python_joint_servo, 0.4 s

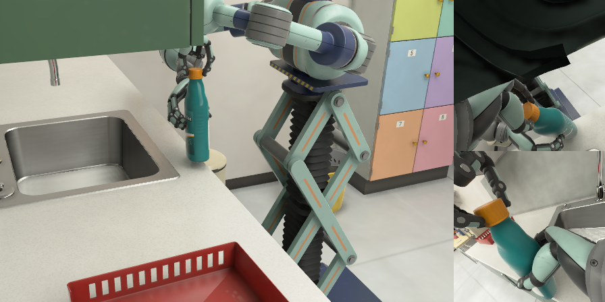R joints 75 39 -89 124 -142 33 -66, 448 79 131, -23 82 -53, 97 23 -6, 64, tips 14 6 125, 20 85 125, 3 84 125, -12 82 121. L joints 112 21 -98 82 144 -108 -111, 446 79 263, -1 1 -100, 100 6 -1, 30, tips 5 -23 123, 25 -66 125, 7 -71 126, -10 -43 56. Torso joints 442. Camera 1009 1513 748, -38 -82 -42, -91 41 3
right.servo_j([1.302, 0.685, -1.560, 2.156, -2.477, 0.579, -1.154])
right.gripper.move(0.064)
right.move_thumb(0.014, 0.006, 0.125)
right.move_index(0.020, 0.085, 0.125)
right.move_middle(0.003, 0.084, 0.125)
right.move_ring(-0.012, 0.082, 0.121)
left.servo_j([1.948, 0.372, -1.719, 1.433, 2.509, -1.887, -1.930])
left.gripper.move(0.030)
left.move_thumb(0.005, -0.023, 0.123)
left.move_index(0.025, -0.066, 0.125)
left.move_middle(0.007, -0.071, 0.126)
left.move_ring(-0.010, -0.043, 0.056)
torso.move(0.442)

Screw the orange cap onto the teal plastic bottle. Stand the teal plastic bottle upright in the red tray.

right.servo_j([1.318, 0.701, -1.569, 2.158, -2.451, 0.560, -1.172])
right.gripper.move(0.083)
right.move_thumb(0.015, -0.003, 0.124)
right.move_index(0.021, 0.097, 0.125)
right.move_middle(0.004, 0.097, 0.125)
right.move_ring(-0.012, 0.096, 0.122)
left.servo_j([1.951, 0.378, -1.716, 1.438, 2.511, -1.872, -1.908])
left.gripper.move(0.014)
left.move_thumb(0.011, -0.054, 0.113)
left.move_index(0.023, -0.054, 0.122)
left.move_middle(0.007, -0.053, 0.120)
left.move_ring(-0.010, -0.042, 0.056)
